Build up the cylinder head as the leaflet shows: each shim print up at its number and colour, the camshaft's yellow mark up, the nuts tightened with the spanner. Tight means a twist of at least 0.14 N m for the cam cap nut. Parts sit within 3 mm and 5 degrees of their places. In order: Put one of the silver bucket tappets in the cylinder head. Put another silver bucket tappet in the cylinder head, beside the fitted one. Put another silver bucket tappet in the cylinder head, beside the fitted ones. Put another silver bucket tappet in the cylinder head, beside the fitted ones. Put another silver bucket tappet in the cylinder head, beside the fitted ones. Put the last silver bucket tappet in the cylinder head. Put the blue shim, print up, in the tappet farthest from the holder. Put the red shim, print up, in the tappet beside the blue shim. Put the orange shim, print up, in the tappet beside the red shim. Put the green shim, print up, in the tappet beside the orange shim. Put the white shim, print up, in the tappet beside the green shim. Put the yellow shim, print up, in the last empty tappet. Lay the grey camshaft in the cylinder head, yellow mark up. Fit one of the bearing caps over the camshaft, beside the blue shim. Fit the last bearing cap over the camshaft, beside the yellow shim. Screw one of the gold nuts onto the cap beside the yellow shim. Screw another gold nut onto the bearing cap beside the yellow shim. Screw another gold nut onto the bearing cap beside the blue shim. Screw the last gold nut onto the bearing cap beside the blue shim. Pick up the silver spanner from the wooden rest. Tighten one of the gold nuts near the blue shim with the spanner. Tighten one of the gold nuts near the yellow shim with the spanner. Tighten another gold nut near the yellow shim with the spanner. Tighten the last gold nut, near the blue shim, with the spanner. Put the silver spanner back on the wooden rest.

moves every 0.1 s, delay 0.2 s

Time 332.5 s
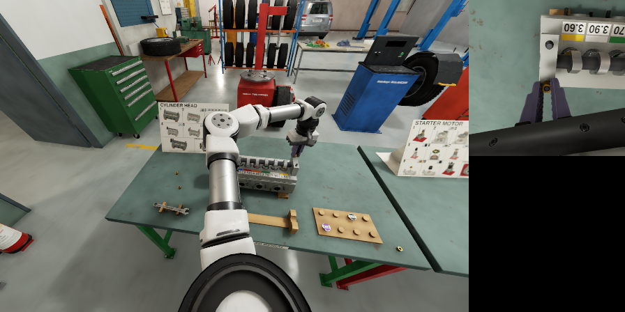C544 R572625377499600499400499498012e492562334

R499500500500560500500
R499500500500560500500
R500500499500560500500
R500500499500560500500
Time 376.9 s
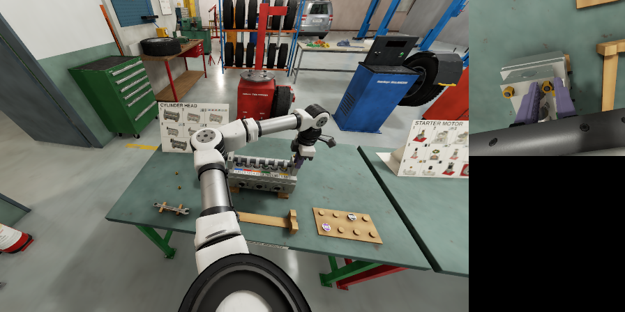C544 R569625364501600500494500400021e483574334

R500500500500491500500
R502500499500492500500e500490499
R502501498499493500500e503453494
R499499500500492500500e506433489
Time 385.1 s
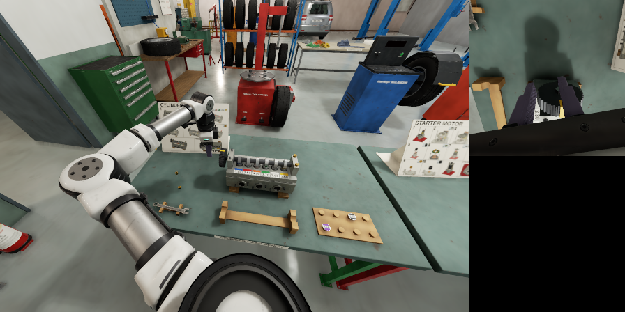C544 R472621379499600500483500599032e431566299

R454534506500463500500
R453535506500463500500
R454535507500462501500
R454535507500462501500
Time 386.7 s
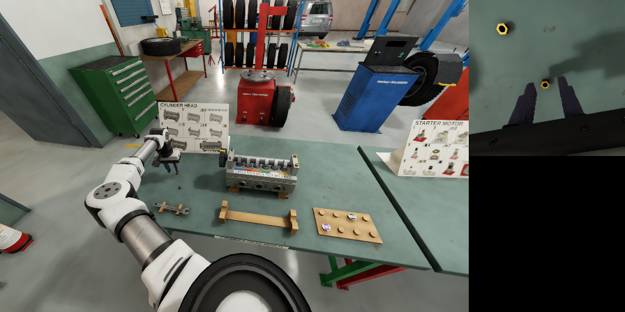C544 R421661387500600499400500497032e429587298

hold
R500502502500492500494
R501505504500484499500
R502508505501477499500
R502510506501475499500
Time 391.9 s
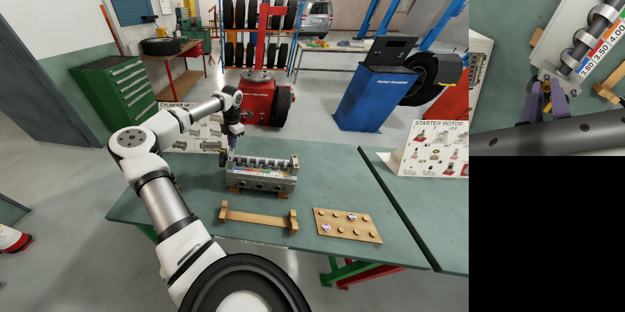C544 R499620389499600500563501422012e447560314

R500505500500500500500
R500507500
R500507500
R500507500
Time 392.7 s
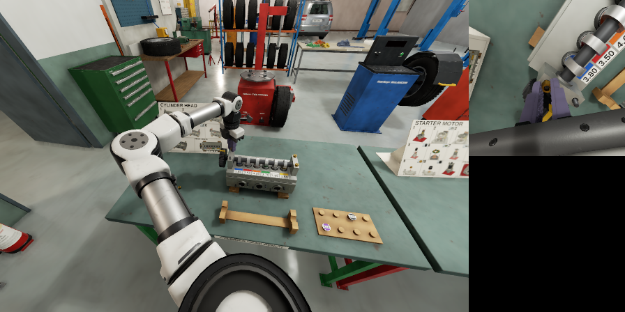C544 R499624389499600500564501424012e447562315

Re499506501
Re498514502
Re497520502
R501503501500505500500
R501503501500526500500
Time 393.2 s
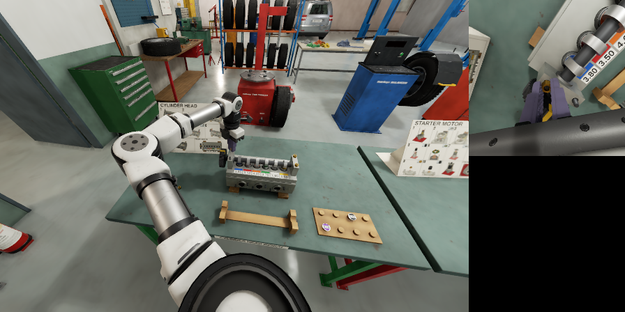C544 R499624389499600500564501424012e446564315

R501503501500548500500
R501503501500558499500
R501503501500560499500
R501502501500561499500
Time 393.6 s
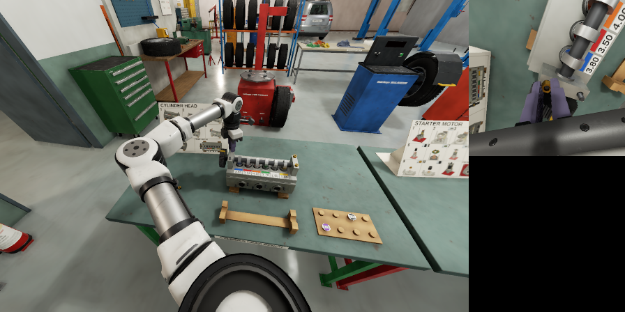C544 R499624389499600500525501403012e446569316

R501502501500561500500
R501502501501560499500
R501502501501560499500
R501502501500561499500
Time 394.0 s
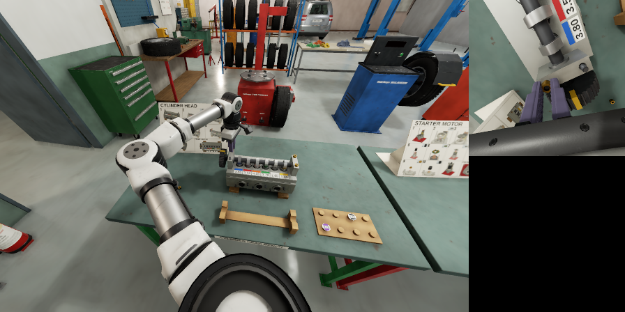C544 R499624389499600500443500418012e446570315

R501502501500561500500
R501502501500560499500
R501502501500560499500
R501502500501561499500
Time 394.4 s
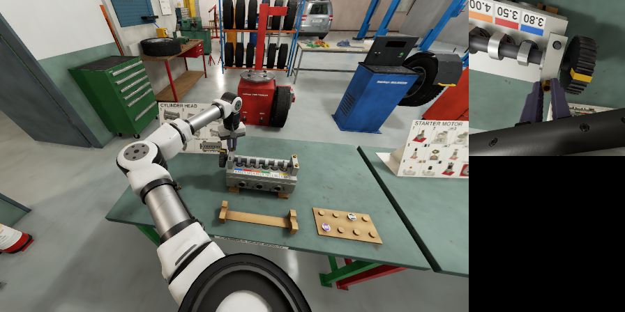C544 R499624389500600500402500479012e446571316

R501502500501561499500e499508500
R501501500500561499500
R501501500500560499500
R501501500500560499500
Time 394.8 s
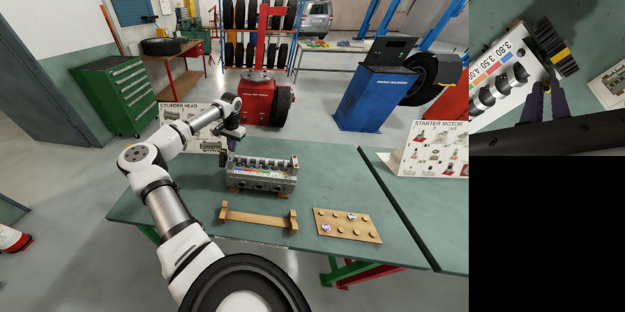C544 R500624389500600501420500561012e445572315

R501501500500560499500
R501501500500560500500
R501501500500560500500
R501501500500560499500
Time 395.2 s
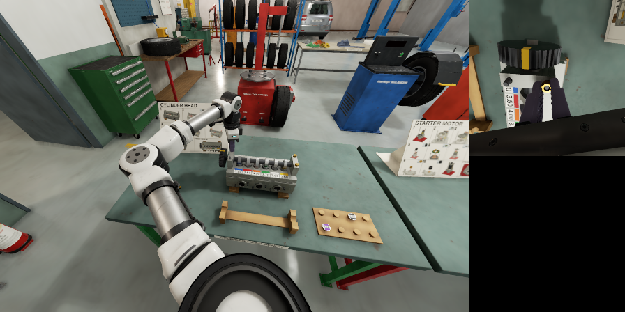C544 R500624389500600500505500600012e446573316

R501501500500560499500
R500501500500560499500
R500501500500560500500
R500501500500560500500
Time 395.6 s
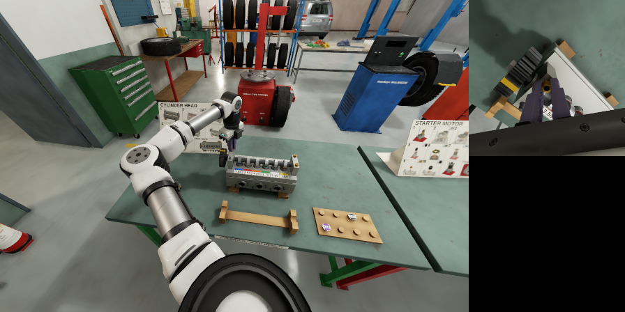C544 R500624389500600499579500561012e446574316

R501500500500558500500
R501500500500550499500
R501500500500543499500e499506499
R501500500500536500500e500524502
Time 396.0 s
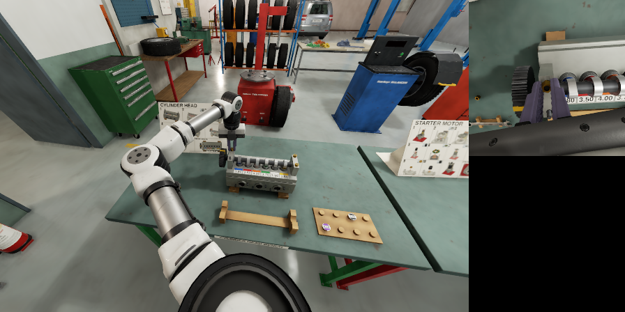C544 R499624389499600499600501491012e446574316

R500500499500522500500e501526501
hold
hold
R501500499500500500500
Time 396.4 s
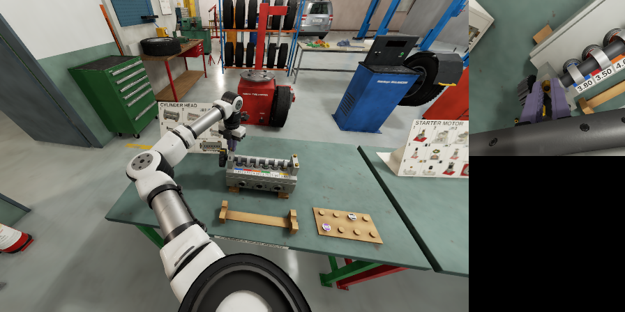C544 R499624389499600500582501443012e446581316

R501500499500500500510
R501500499500500500509
hold
hold
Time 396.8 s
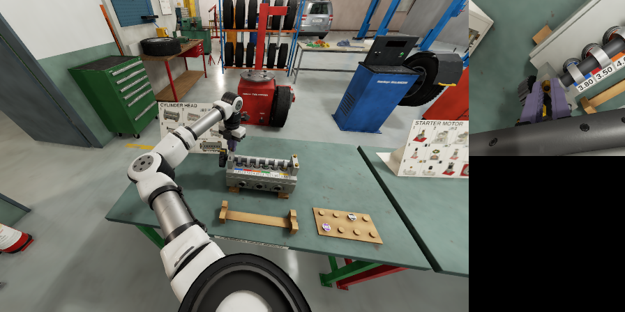C544 R500624389499600500582501443019e447581317

R499501501500496499500
R500500501500476499500
R500500501500454500500
R500500500499443501500
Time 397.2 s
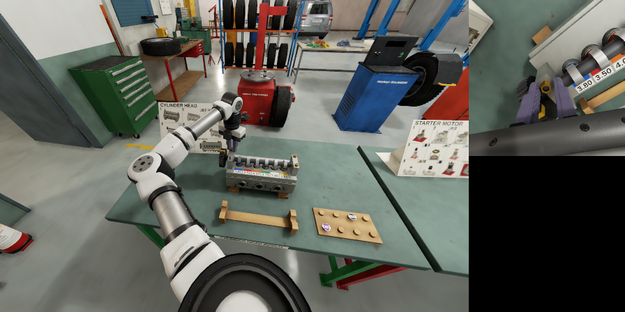C544 R499624389500600500589500454021e446582317

R500500500499441500500
R500500500500440500500
R500500500500439500500
R500500500500440501500
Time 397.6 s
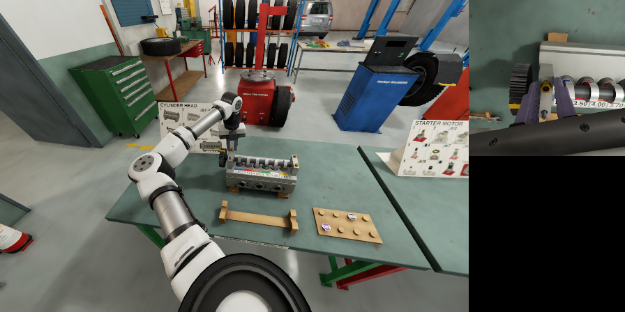C544 R500624389500600499597500525021e447581317

R500500500500440500500
R500500500500440500500
R500500500499440500500
R500500500499440500500
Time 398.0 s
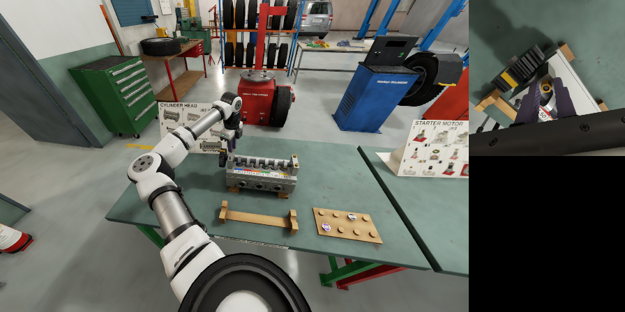C544 R500624389501600500533500594021e446582316

R500500500500440500500
R500500500500440501500
R500500500500440501500
R500500500500440500500
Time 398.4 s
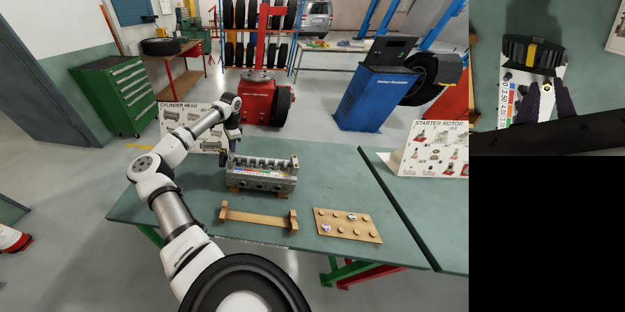C544 R500624389501600500460500591021e446582316

R500500500500440500500
R500500500500440500500
R500500500500440500500
R500500500500440500500
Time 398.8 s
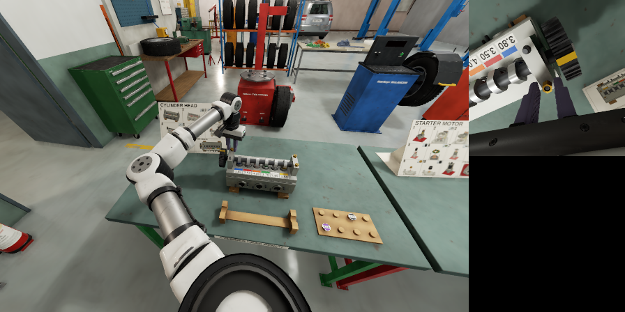C544 R500624389501600501402500518021e446581316

R500500500500440500500
R500500500499440501500e499489501
R500500500499440500500
R500499500500440500500
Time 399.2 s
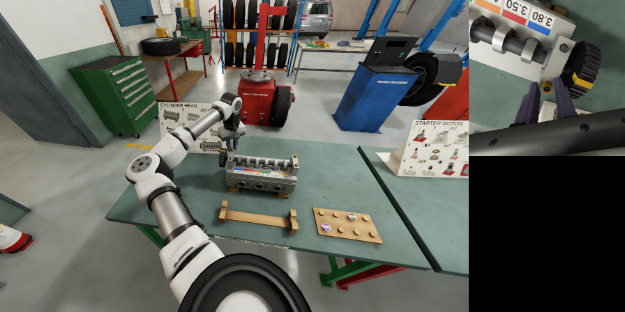C544 R500624389500600501416501446021e446581316

R500500500500440500500
R500500500500439501500e502501502
R500500500499443501500
R500500500500460500500
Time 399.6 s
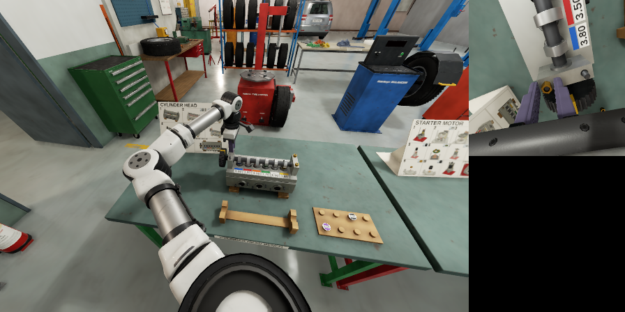C544 R500624389500600501487501401021e446578316

R500501500500478500500
R500500500500488500500
R500500500500490500500
R500500500500490500500
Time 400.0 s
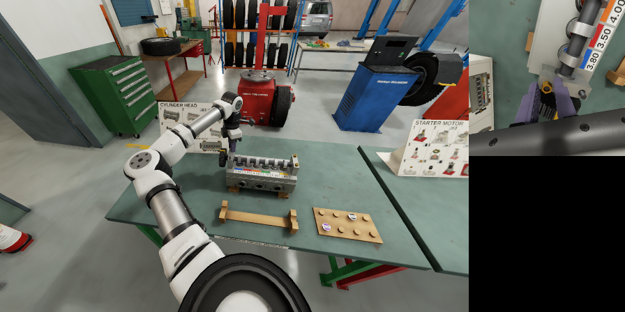C544 R500624389499600500539501408021e446578316

R500500500500490500500
R500500500500490500500
R500500500500490500500
R500500500500490500500
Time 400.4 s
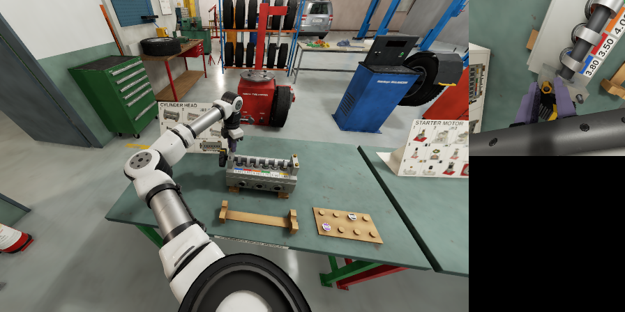C544 R500624389499600500552501415021e446578316

R501500500500491500500e501506502
R504498501500492500500
R501500500500492500500
R498500500500494500500
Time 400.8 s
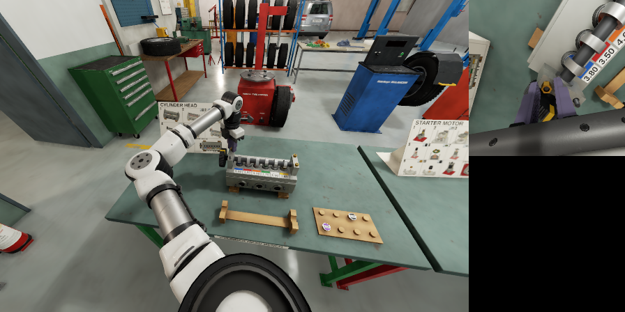C544 R500624389499600500562501422021e446579316

Re516559506
Re519564507
hold
hold
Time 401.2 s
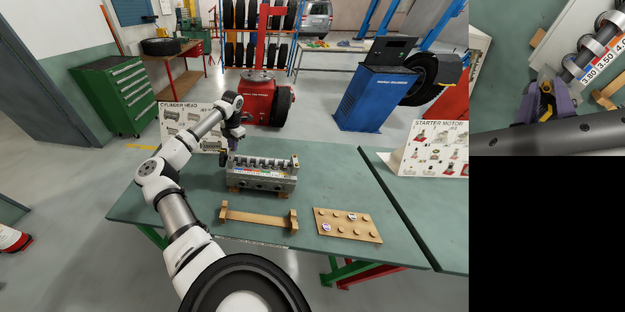C544 R500624389500600500567500426021e450594318

hold
R500501500500500500479
hold
hold
